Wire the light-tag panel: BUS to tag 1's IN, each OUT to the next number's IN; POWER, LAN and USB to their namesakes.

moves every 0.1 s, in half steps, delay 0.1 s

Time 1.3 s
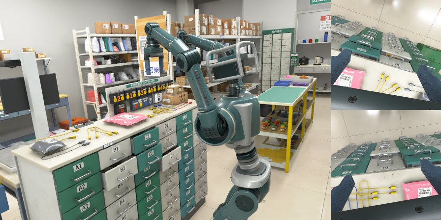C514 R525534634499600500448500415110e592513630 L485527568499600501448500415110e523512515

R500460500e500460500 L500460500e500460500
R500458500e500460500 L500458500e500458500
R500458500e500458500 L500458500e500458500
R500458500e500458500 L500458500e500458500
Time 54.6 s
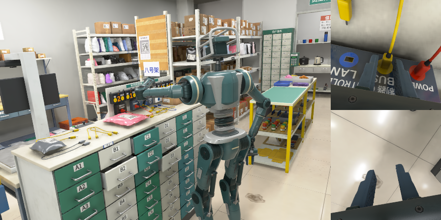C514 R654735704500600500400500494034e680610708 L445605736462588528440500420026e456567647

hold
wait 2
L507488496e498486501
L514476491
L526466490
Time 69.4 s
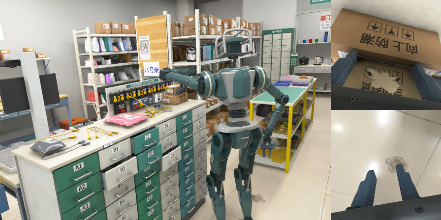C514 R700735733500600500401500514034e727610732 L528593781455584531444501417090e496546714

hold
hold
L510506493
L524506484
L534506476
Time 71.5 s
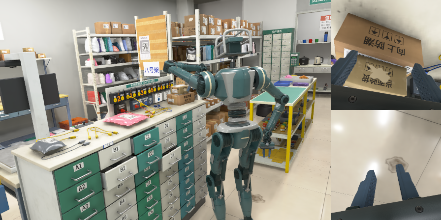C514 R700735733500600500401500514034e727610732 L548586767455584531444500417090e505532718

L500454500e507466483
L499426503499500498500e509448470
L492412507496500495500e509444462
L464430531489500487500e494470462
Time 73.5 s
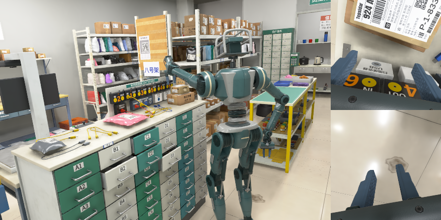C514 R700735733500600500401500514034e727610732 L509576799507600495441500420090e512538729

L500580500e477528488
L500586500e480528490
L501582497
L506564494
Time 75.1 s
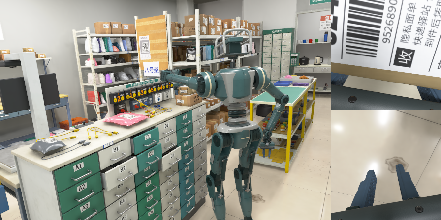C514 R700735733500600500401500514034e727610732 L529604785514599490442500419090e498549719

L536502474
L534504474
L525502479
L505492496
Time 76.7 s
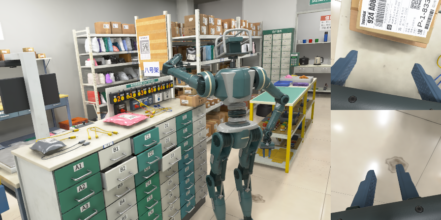C514 R700735733500600500401500514034e727610732 L534571781514598490442500419090e502535717

hold
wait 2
L483508493501502504500
L465516482504506507494
L443526472510512511500
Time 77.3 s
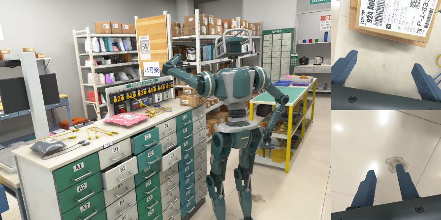C514 R700735733500600500401500514034e727610732 L532572780513599490441500419090e501536716

L422534466514518517480
L407540460522524522500e451520419
L400544456528530527480e449526399
L396542456533534529500
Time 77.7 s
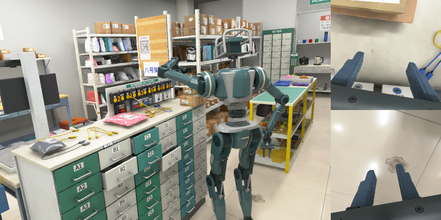C514 R700735733500600500401500514034e727610732 L516579773500600501431500428070e492540703

L396542458536534528481
L399542459535534524500
L406542461533530519485
L424552468528524514500
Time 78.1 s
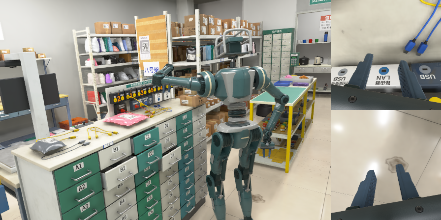C514 R700735733500600500401500514034e727610732 L493589763482594529414500448042e483552676

L444558476520518510500
L469550487513510506500
L490536495505504503500
L499520498
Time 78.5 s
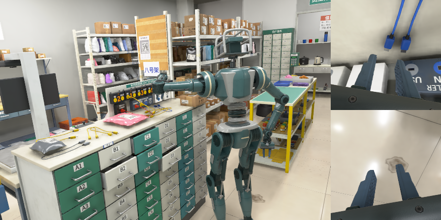C514 R700735733500600500401500514034e727610732 L480600758480586547408500461032e484561658

L500508500500500500500
hold
hold
L495506510502500499500
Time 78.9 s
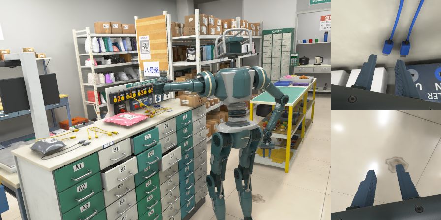C514 R700735733500600500401500514034e727610732 L480603758480586548408500462032e484562657

L488516523503500501496
L485524532503502501500
L484530535504502501495
L487534525504502501500
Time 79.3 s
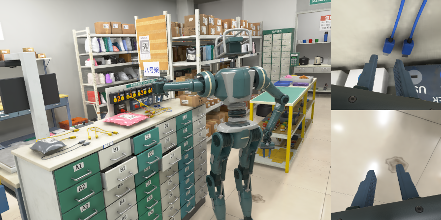C514 R700735733500600500401500514034e727610732 L477606762480585549407500462028e484561660

L494534514
L496528508
L500520500
L505510490
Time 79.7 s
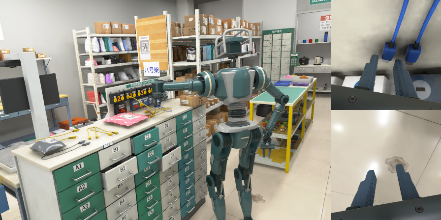C514 R700735733500600500401500514034e727610732 L475613766480584551407500463026e483561663

L508504480
L508500479
L507500481
L505500488
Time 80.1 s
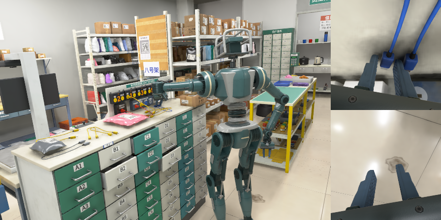C514 R700735733500600500401500514034e727610732 L477614763480584551407500463026e484562660

hold
hold
L501500502500500500474
hold
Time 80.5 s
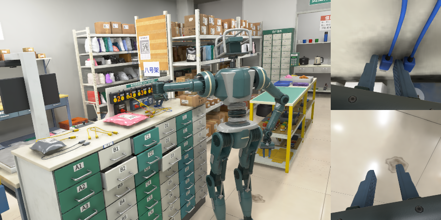C514 R700735733500600500401500514034e727610732 L477614761480584551407500463026e484562658

hold
hold
hold
hold
L500484500
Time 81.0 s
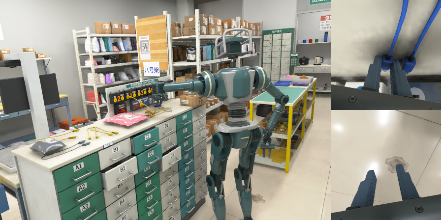C514 R700735733500600500401500514034e727610732 L477614762480584551407500463016e484562659

L500466500500498500500
L501450504501492502500
L506438513500484500500
L521434533500470500500e495472556
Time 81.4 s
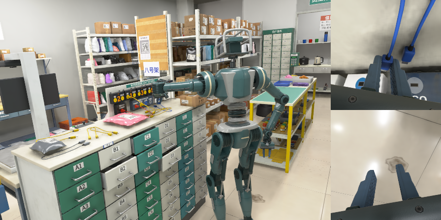C514 R700735733500600500401500514034e727610732 L478608762478584550408500461016e484562659

L538442553498456501500e494456592
L547464569498450501500e502448619
L549494573500450500500e514460628
L527530552501460502500
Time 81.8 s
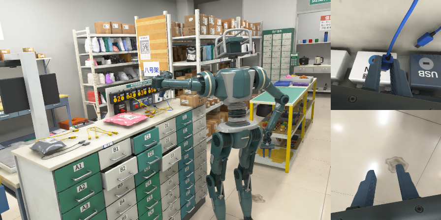C514 R700735733500600500401500514034e727610732 L485596772465584541424500435016e483553678

L504560526500472500500
L492558509502484499500
L495540504
L499518503
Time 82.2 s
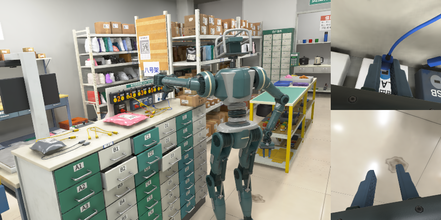C514 R700735733500600500401500514034e727610732 L488606780456584532441500420016e485553692

hold
hold
L499500498
hold
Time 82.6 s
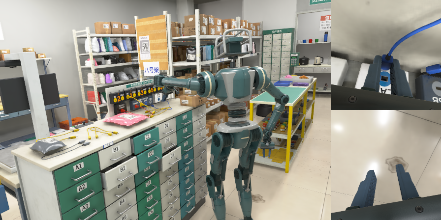C514 R700735733500600500401500514034e727610732 L488608781456584532441500420016e485554693

L500500500
hold
hold
L496494499
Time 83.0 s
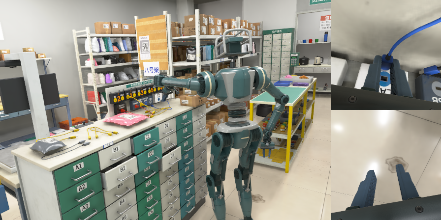C514 R700735733500600500401500514034e727610732 L488608780456584533441500420016e485554692

L491488499
L487486500
L487488500
L490494503
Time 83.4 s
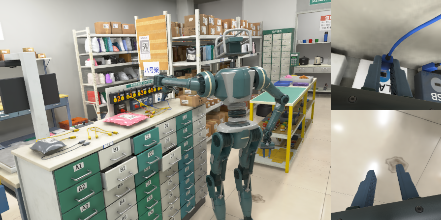C514 R700735733500600500401500514034e727610732 L486606780456584533441500420016e485554692

L493498504
L492500507
L488500508
L487500511
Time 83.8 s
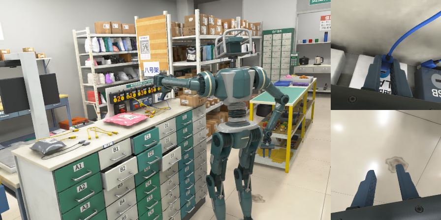C514 R700735733500600500401500514034e727610732 L484605781456584532441500420016e485554692

L483500514
L478500516501498502500
L474500519504498505500
L471502520506500506500e502496506
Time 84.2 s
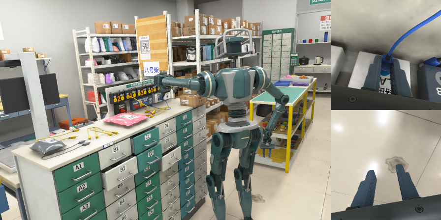C514 R700735733500600500401500514034e727610732 L482605783457585531441500419016e486554693

L473500519506500506500
hold
L474500519
L483500512505498503500
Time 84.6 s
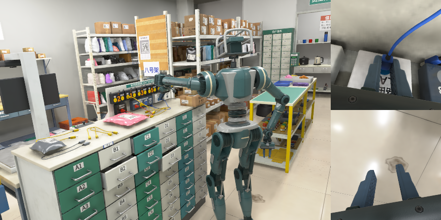C514 R701735733500600500401500513034e727610732 L481605783456584532440499420016e486553694

L493500504503498501500
L495500504
hold
hold
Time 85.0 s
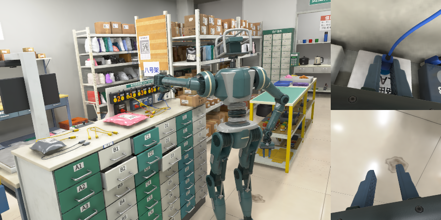C514 R700735733500600500401500514034e726610732 L481605783456584532440500420016e486553693

L498500501
L501500497
L498500501500500500500
L495500504499500498513
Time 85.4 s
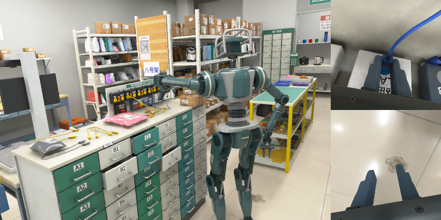C514 R700735733500600500401500514034e726610732 L481605783456584533441500420016e485553693

L496500501
hold
L502500499
hold
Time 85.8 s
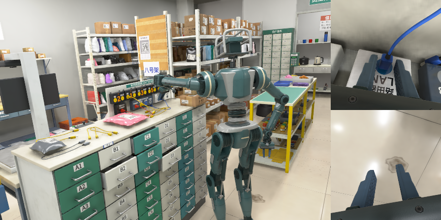C514 R700735733500600500401500514034e726610732 L480605784456584532441500420029e485553693

L502500499
hold
L501498497
L506488494
L513476487
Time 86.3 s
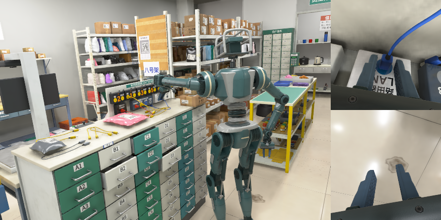C514 R700735733500600500401500514034e727610732 L481605783456584532441500420029e485553693

L518464471498502501500
L514458451497504497500
L498466427493512492500
L479478408489520487503
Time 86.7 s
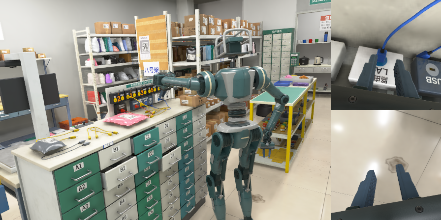C514 R700735733500600500401500514034e727610732 L484598777458585532439500421029e484552687

L468490399486524483500
L464498400484526484500
L469516416486524488500
L478534438489518491500
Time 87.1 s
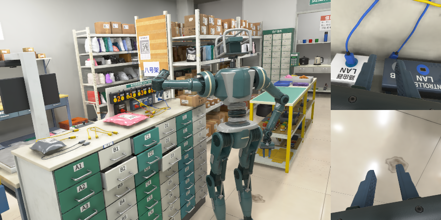C514 R700735733500600500401500514034e726610732 L478595755473591530426500432032e483557665

L488540464492508494500
L495534485497502497500
L499518496
hold
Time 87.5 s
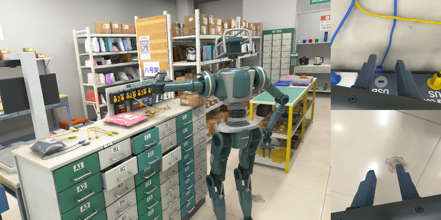C514 R700735733500600500401500514034e727610732 L475602746480594527421500439032e484561657

hold
L492514507500500500497
L483532514500500500492
L483544514
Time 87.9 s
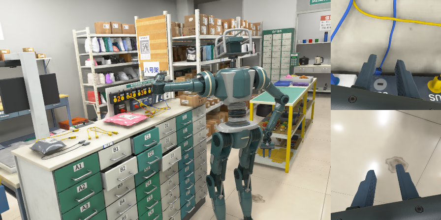C514 R700735733500600500401500514034e727610732 L474604747480594527421500439030e484561657

L490546509
L495538504
L498524501
L500512500
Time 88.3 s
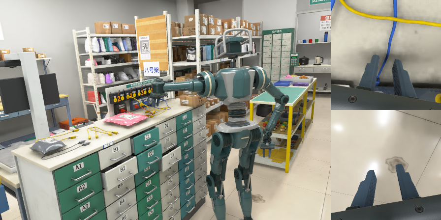C514 R700735733500600500401500514034e726610732 L471613749480594527421500439024e484562659

hold
hold
L500500500500500500476
hold
hold
